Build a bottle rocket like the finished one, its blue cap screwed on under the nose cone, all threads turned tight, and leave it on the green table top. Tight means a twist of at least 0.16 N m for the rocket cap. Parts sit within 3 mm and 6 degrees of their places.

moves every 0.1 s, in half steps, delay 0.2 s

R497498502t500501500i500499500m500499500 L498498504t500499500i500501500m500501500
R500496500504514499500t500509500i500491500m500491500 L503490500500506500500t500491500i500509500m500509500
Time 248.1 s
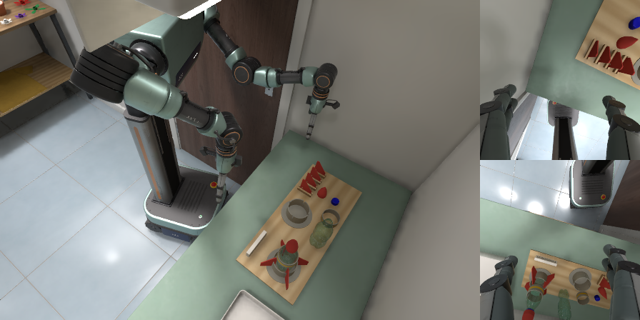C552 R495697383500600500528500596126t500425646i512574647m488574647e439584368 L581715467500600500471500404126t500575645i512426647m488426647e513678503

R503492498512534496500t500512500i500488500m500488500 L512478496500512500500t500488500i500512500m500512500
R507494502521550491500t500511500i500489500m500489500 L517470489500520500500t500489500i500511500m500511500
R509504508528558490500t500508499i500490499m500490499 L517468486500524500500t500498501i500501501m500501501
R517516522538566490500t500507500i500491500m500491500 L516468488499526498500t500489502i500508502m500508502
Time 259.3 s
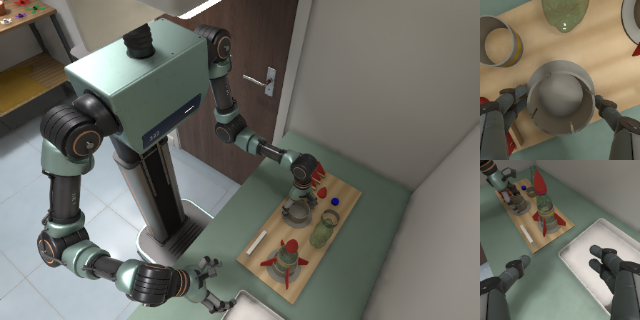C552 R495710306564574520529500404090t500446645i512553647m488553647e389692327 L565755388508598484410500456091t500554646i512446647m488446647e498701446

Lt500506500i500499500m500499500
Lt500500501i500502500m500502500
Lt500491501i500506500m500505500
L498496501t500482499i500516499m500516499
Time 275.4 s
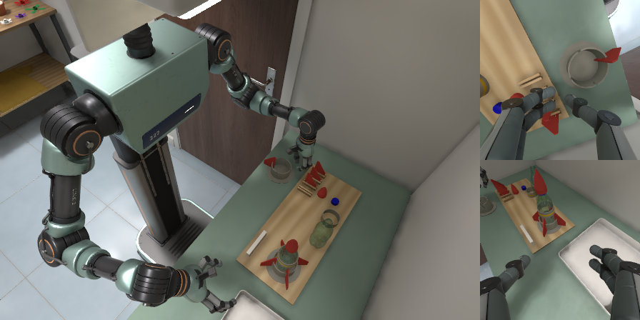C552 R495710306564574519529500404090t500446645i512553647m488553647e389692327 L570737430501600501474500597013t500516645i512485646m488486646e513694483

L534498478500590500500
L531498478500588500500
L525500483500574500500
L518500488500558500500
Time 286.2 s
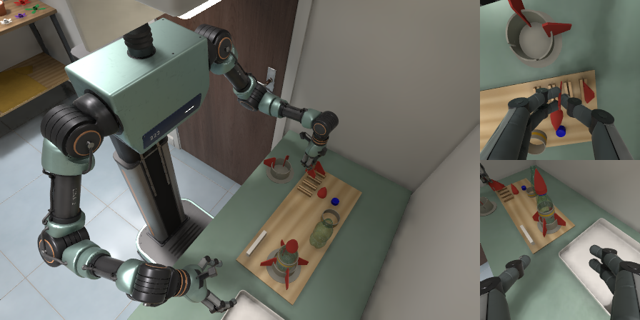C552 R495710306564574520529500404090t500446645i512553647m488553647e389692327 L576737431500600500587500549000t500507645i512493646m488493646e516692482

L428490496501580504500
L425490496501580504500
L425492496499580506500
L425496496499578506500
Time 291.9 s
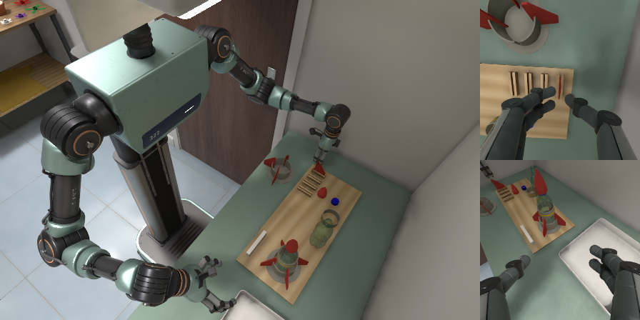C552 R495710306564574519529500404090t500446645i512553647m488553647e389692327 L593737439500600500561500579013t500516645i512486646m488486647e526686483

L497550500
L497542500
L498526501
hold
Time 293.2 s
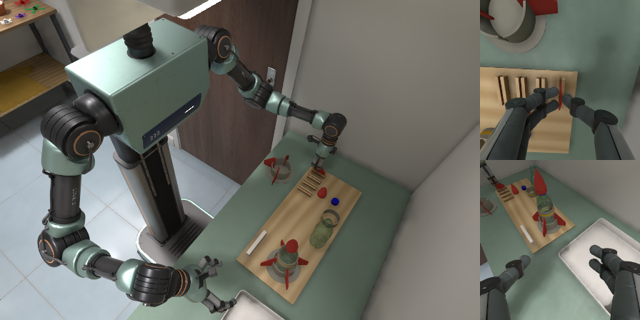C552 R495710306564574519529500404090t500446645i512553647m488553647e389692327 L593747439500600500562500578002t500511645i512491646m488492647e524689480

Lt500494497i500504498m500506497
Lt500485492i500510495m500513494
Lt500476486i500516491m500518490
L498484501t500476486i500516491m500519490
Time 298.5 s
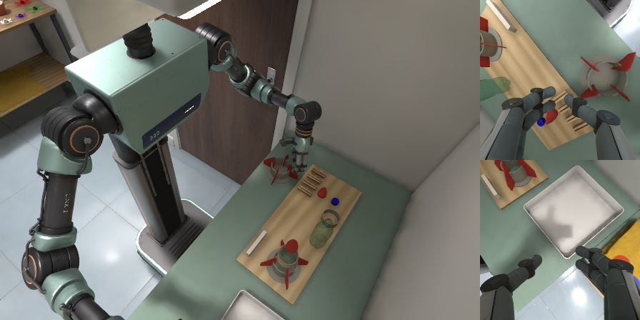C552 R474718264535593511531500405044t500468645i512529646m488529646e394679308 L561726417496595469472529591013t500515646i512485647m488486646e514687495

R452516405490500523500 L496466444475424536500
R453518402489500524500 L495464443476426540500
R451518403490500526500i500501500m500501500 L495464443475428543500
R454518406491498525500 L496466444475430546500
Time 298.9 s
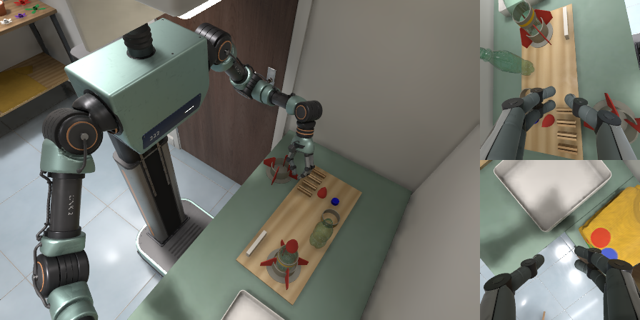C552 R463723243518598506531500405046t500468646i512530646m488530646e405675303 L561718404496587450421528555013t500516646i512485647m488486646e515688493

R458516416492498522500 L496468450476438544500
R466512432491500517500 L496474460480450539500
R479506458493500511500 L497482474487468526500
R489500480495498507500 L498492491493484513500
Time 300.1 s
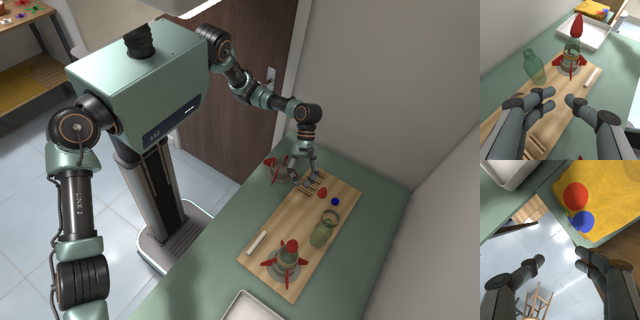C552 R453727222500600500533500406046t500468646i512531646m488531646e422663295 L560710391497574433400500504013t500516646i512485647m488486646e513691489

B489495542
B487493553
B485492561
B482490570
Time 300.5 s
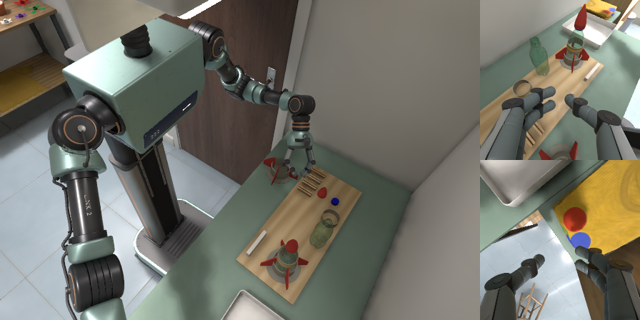C552 R471727227500600500543500410046t500468646i512531646m488531646e431664296 L558710407505574433400500493013t500516646i512485647m488486646e500691498

B481490575
B481489578
B481489579
B480489580
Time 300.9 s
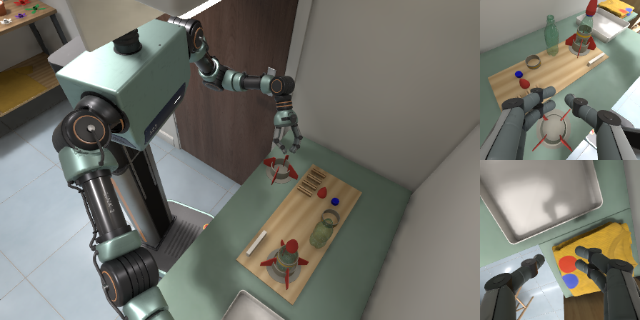C552 R503727240500600500561500421046t500468646i512531646m488531646e449663299 L550710435519574435404500472013t500516646i512485647m488486646e474691512

B481490576
B482491570
B484492563
B487493553
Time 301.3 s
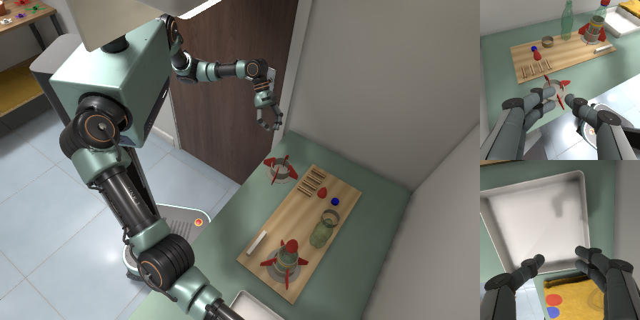C552 R532727262500600500577500437046t500468646i512531646m488531646e467663307 L535710462533574441412500452013t500516646i512485647m488486646e444691520

B490494541
B493496529
B496498517
B499499508
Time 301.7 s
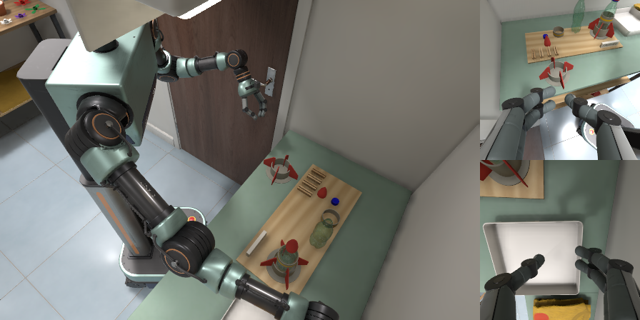C552 R547727277500600500585500447046t500468646i512531646m488531646e477663314 L524710475540574446420500441013t500516646i512485647m488486646e426691521

B501499510
B503498522
B505496536
B506494547
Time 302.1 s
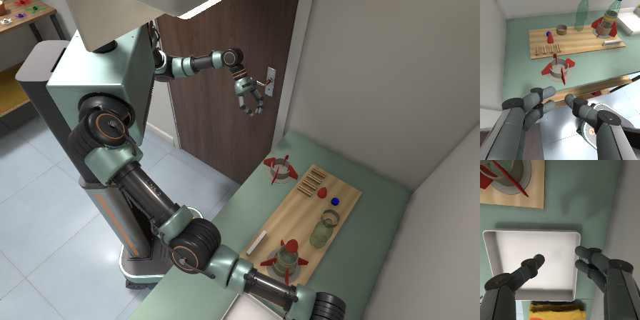C552 R553727282500600500587500451046t500468646i512531646m488531646e481663316 L522710479542574448422500437013t500516646i512485647m488486646e422691522

B507493557
B509493566
B510492572
B510492576
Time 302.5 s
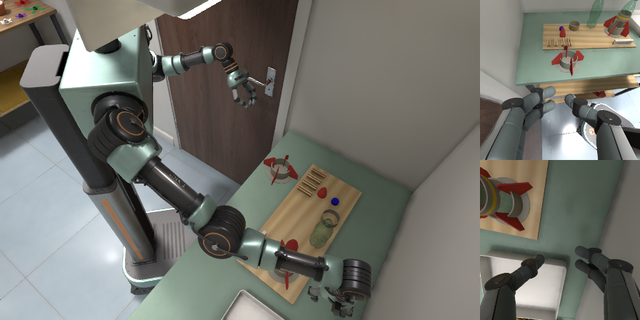C552 R576727305500600500594500465046t500468646i512531646m488531646e499663327 L514710495550574455433500426013t500516646i512485647m488486646e409691521

B510491580
B510491578
B510491578
B510492573
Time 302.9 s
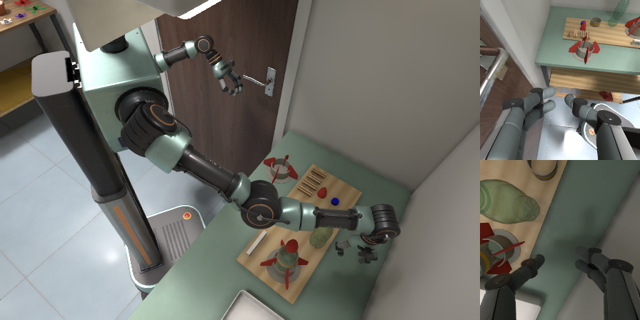C552 R602727344500600500599500487046t500468646i512531646m488531646e522663348 L498710515559574467452500413013t500516646i512485647m488486646e390691516

B509493568
B508493559
B506494549
B505496538
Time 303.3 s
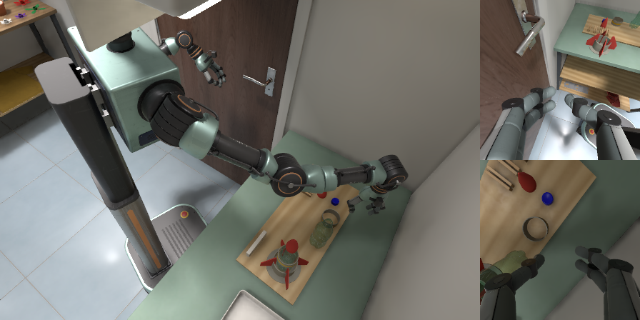C552 R617727382500600500600500507046t500468646i512531646m488531646e538663370 L481711528564574480470500405013t500516646i512485647m488486646e375691508

B503497527
B502498515
hold
hold
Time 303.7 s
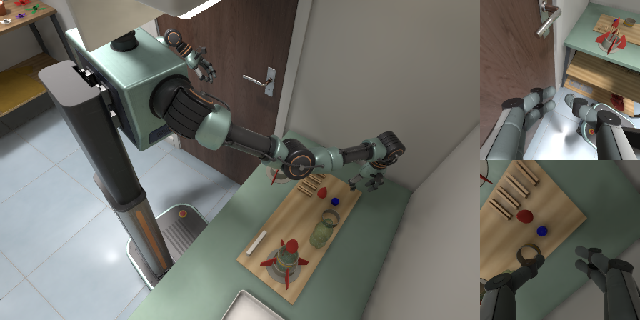C552 R621727398500600500599500516046t500468646i512531646m488531646e543664380 L473710533566574485478500402013t500516646i512485647m488486646e369691503

R494502499 B500500500
R478520502
R461542506
R443566509
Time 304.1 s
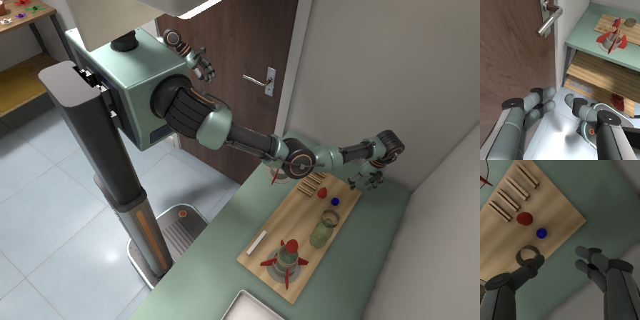C552 R620729399500600500599500516046t500468646i512531646m488531646e542665379 L473710533566574485478500402013t500516646i512485647m488486646e369691503

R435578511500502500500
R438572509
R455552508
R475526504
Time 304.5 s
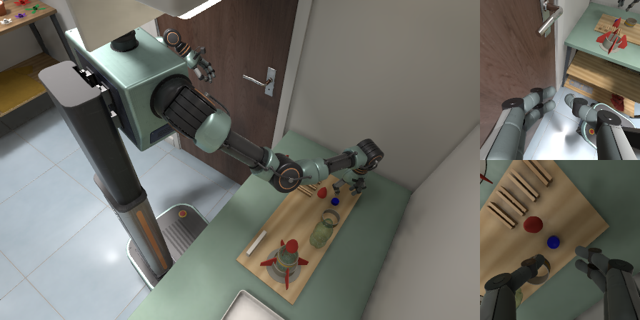C552 R608744401500600499599500515046t500468646i512531646m488531646e533677373 L473710533566574485478500402013t500516646i512485647m488486646e369691503

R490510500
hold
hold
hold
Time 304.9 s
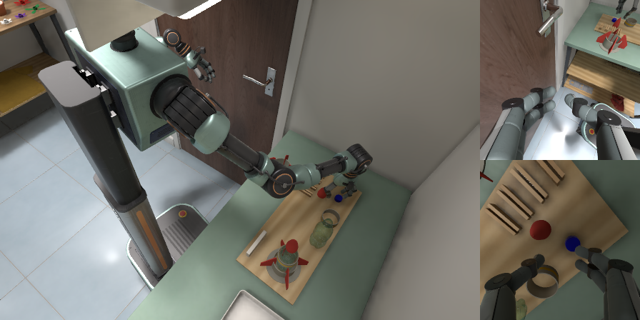C552 R605748401500600500599500515046t500468646i512531646m488531646e531679372 L473710533566574485478500402013t500516646i512485647m488486646e369691503

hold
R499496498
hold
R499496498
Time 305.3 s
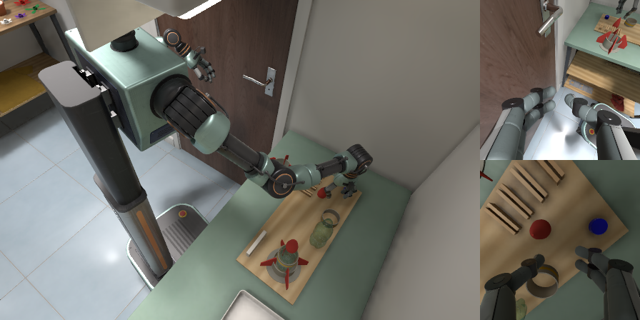C552 R605747401500600500599500515046t500468646i512531646m488531646e531679372 L473710533566574485478500402013t500516646i512485647m488486646e369691503

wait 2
R498494478502504499500
R498490453502506499500
R501486425500510500500
R502484409501512502500
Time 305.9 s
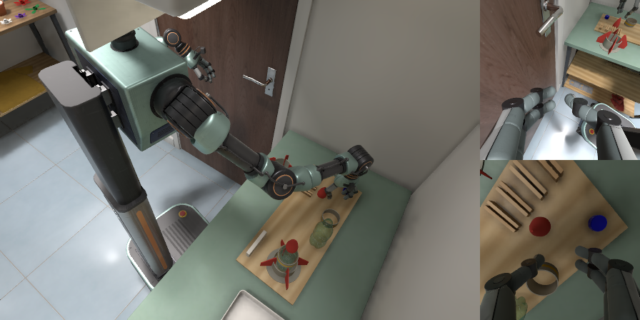C552 R605746397501600500599499513046t500468646i512531646m488531646e531679368 L473711533566574485478500402013t500516646i512485647m488486646e369691503

R502484403501512502500
R503484408500512500500
R503486423500510500500
R500488446500508500500
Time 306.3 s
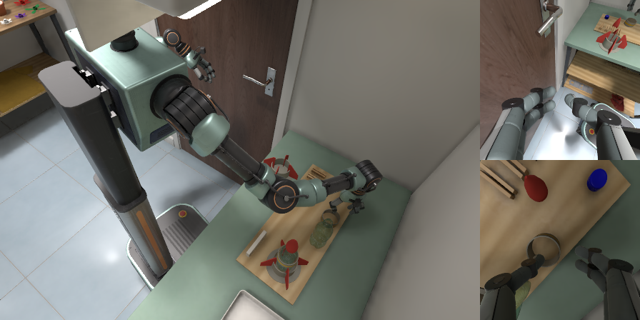C552 R606744378500600500600500504046t500468646i512531646m488531646e531674355 L473710533566574485478500402013t500516646i512485647m488486646e369691503

R499492473
hold
hold
hold
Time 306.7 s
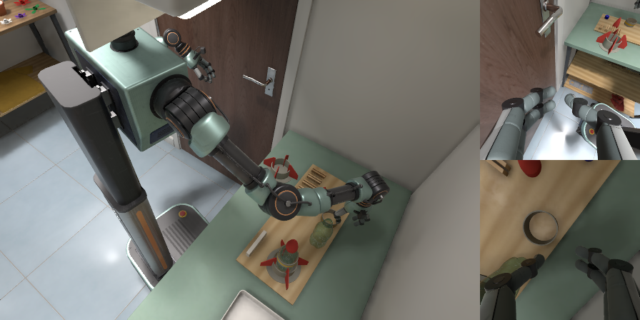C552 R607742370500600500600500501046t500468646i512531646m488531646e531671350 L473710533566574485478500402013t500516646i512485647m488486646e369691503

hold
B500500501
B504498511
B511496529
B518494546
B521493555
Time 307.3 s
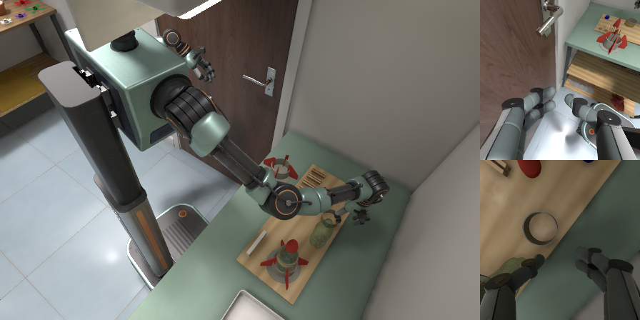C552 R608742374500600500600500503046t500468646i512531646m488531646e535671355 L471710534566574487480500402013t500516646i512485647m488486646e368691502

B521493555
B516494544
B510496526
hold
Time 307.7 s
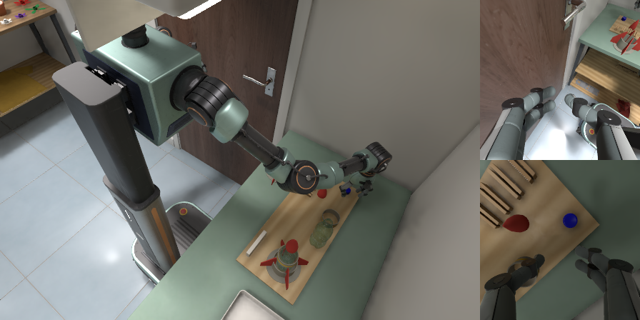C552 R621743408499600500598501518046t500468646i512531646m488531646e550671376 L461711545567574497496500400013t500516646i512485647m488486646e363691497

hold
R496496498502500499500
R498498501
hold
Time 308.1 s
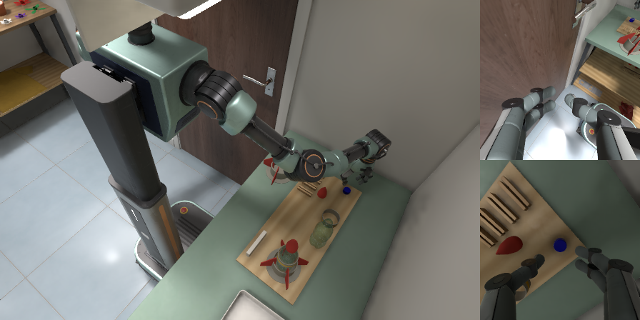C552 R621742413500600500598500521046t500468646i512531646m488531646e551671378 L458710546567574499498500400013t500516646i512485647m488486646e362691496

hold
hold
hold
hold
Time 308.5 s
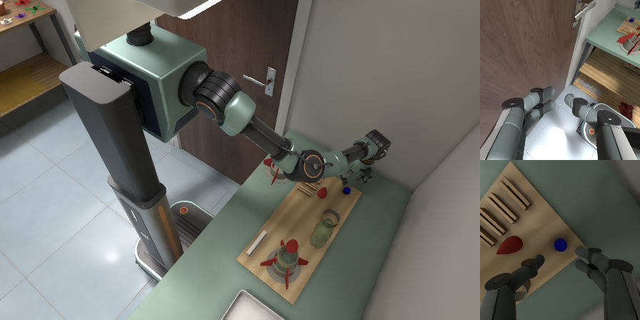C552 R622742414500600500598500521046t500468646i512531646m488531646e551671378 L458711547567574499498500400013t500516646i512485647m488486646e362691496

hold
R497508500
R497520500
R497524500
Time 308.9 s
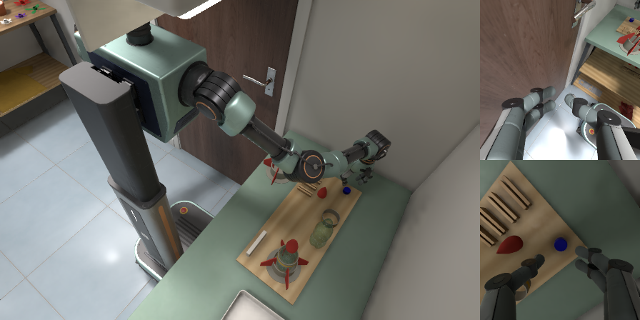C552 R622742414500600500598500521046t500468646i512531646m488531646e551672378 L458710546567574499498500400013t500516646i512485647m488486646e362691496

R497518500
R497510500
hold
hold
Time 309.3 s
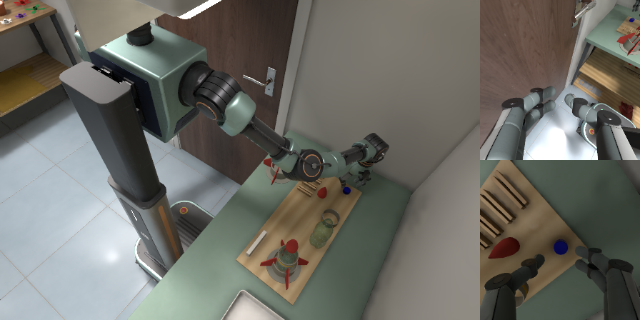C552 R622747414500600500598500521046t500468646i512531646m488531646e551673381 L458710546567574499498500400013t500516646i512485647m488486646e362691496

hold
R496514498
R496530498497498500500
R496540501
R498538501
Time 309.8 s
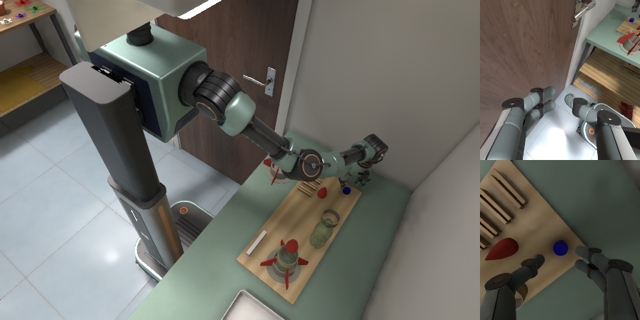C552 R621750413500600500598500521046t500468646i512531646m488531646e550674383 L458710546567574499498500400013t500516646i512485647m488486646e362691496

R497532500
R497522500t500505500i500496500m500496500
R497512500t500512500i500488500m500488500
Rt500513500
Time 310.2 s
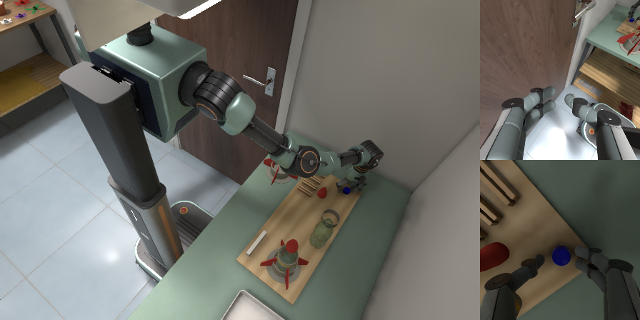C552 R621757414500600499598500522046t500468646i512531646m488531646e550675388 L458710546567574499498500400013t500516646i512485647m488486646e362691496

Rt500508500i500489500m500489500
Rt500507498i500496499m500496499
Rt500512496i500493498m500493498
R499498498t500516493i500490496m500490496 L502500496t500504500i500496500m500495500
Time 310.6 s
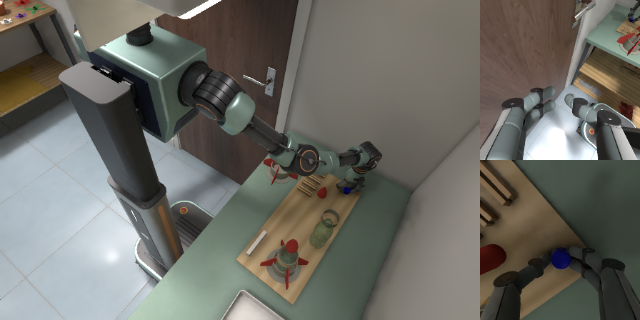C552 R621758414500600499598500522025t500478646i512520647m488520647e550675388 L458710546567574499498500400013t500516646i512485647m488486646e362691496

R497476500500502500500t500515494 L508506478499502493500t500512500i500488500m500487500
R491454502502504499500t500515494i500489496m500488496 L518516458499504483500t500520500i500480500m500479501
R469444519506514501500t500514495 L527526435498506471500t500525500i500474500m500474501
R441450539507526502500 L535530419498506466500t500525500i500474500m500474500
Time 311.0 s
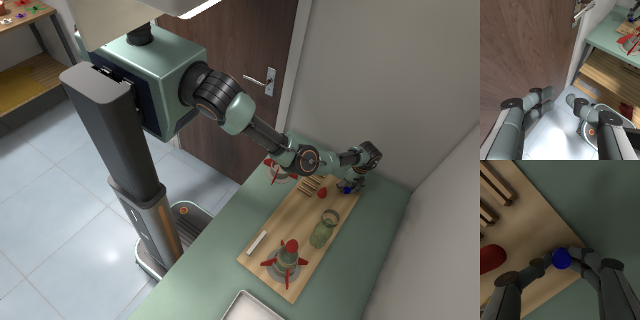C552 R621755414500600499598500521023t500481645i512520646m488520646e550675384 L460712544570572498497500400026t500522646i512479647m488479646e362693492

R421456555508536504500 L540536412499506463500i500482499
R412460563511542507500 L543538412497508461500i500490499
R408462568512544508500 L544538414496508463500
R411462568511542507500 L541534419497506467500
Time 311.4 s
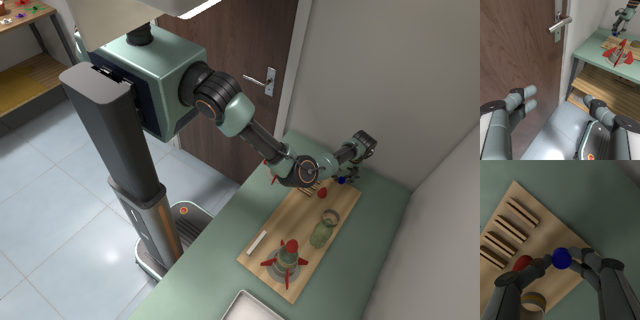C552 R609746423500600504600500502022t500481645i512520646m488520646e545676373 L468718527585553494493500400079t500549646i512453647m488452647e365699471

R411462568511542507500 L532528431498506471500
R411462565510542510500 L521520453499504480500
R408462568512544511500 L510512474500504487500
R411462568509542511500
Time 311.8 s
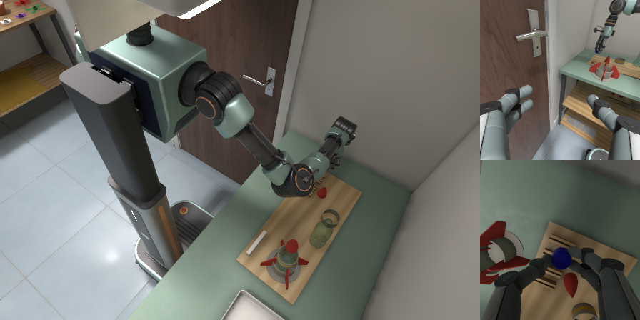C552 R590738438497599513596506471022t500481645i512520646m488520646e542678368 L477725511594532489489500401083t500551646i512450646m488450647e373700454

R410462569509542511500
R411462568510542513500
R411462565510542513500
R410460567508542514500
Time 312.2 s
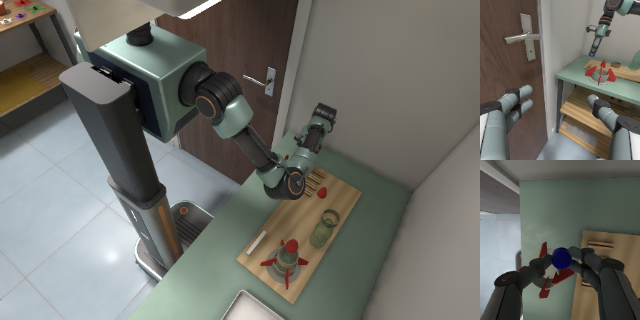C552 R572731452495598521582516445022t500481645i512520646m488520646e535684372 L478726510595529488487500401083t500551646i512450646m488450647e374700454

R410462567508540514500
R411464565508540517500 L497498500
R410462567508540517500
R410462567508540517500
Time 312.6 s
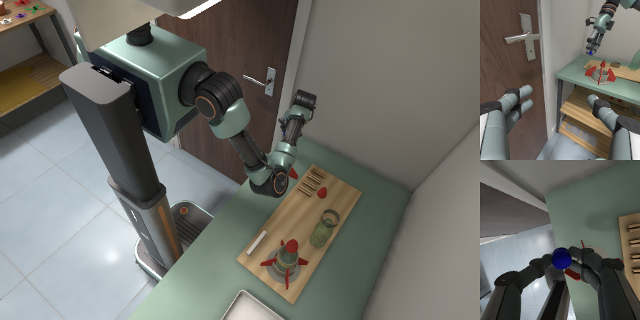C552 R553723466493595529560527425022t500481645i512520646m488520646e523696384 L478726509595529488487500401083t500551646i512450646m488450647e374700454

R410462567507538518500
R413464564507536518500
R426468554507530515500
R446478538504522512500
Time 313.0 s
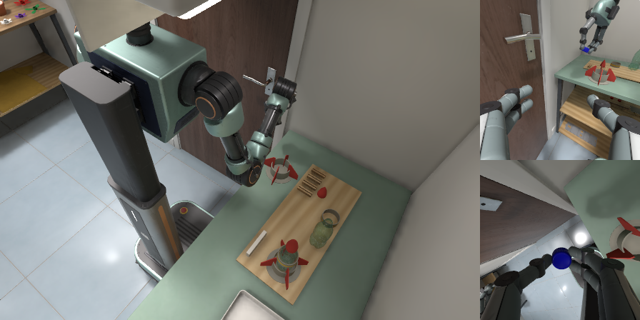C552 R535716480491593536532538413022t500481645i512520646m488520646e500703405 L477725509595529488487500401083t500551646i512450646m488450647e374700454

R471488518502512506500
R491496505
hold
hold
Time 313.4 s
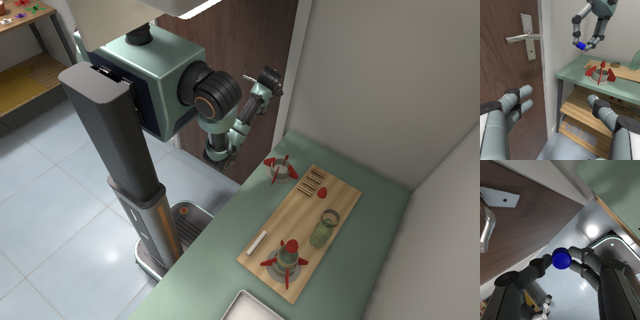C552 R525712488490591540517542411022t500481645i512520646m488520646e488702414 L477725510595529488487500401083t500551646i512450646m488450647e374700454

hold
hold
hold
R499500498
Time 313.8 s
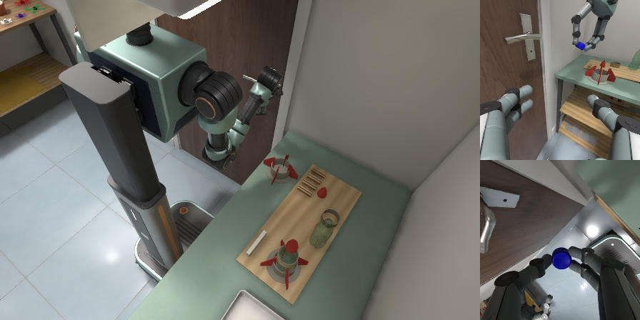C552 R525712488490591540517542411022t500481645i512520646m488520646e488702414 L477725510595529488487500401083t500551646i512450646m488450647e374700454

hold
hold
hold
B499501497
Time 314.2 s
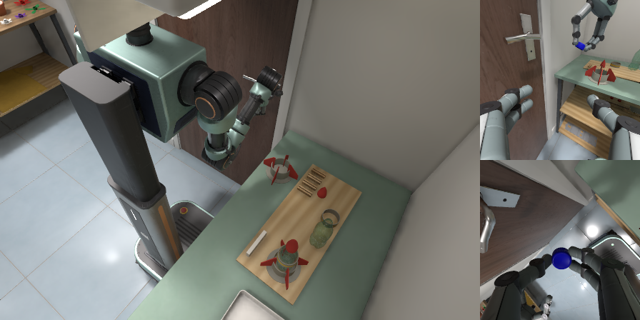C552 R525712488490591540518542411022t500481645i512520646m488520646e488702414 L477725510595529488487500401083t500551646i512450646m488450647e374700454

B497502486
B493504471
B490506456
B487509444
B484511434
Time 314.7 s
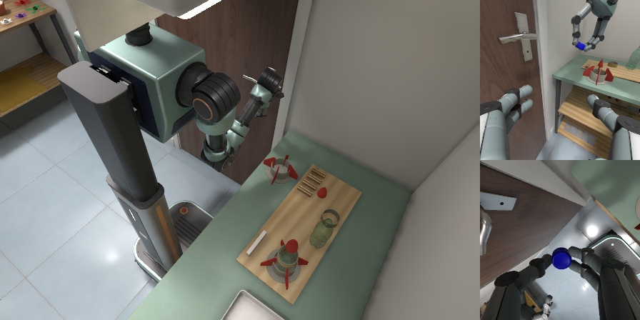C552 R527712482492591541513541410022t500481645i512520646m488520646e485702408 L481726506594529483482500402083t500551646i512450646m488450647e374700457

B483511429
B482512425
B483512426
B484511429
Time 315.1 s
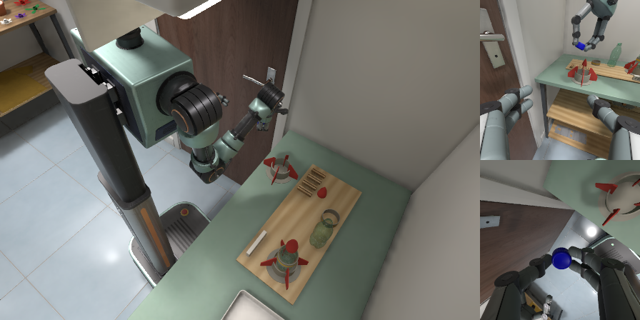C552 R530712459500591542495542409022t500481645i512520646m488520646e474702395 L489725492589529465463500407083t500551646i512450646m488450647e375700465

B486510437
B488508449
B491506460
B495503475
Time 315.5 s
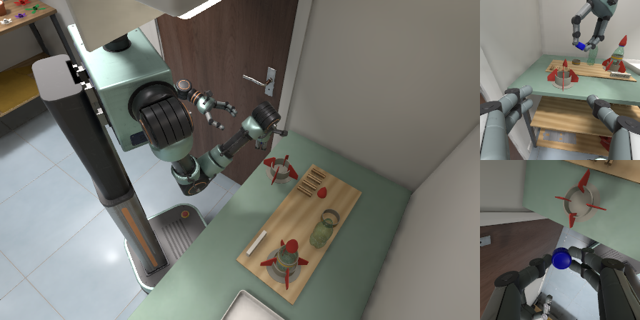C552 R529712437508591541477542412022t500481645i512520646m488520646e462702385 L495725477581529448446500416083t500551646i512450646m488450647e378700472

B498502489
B501502493
B504503486
B506506473
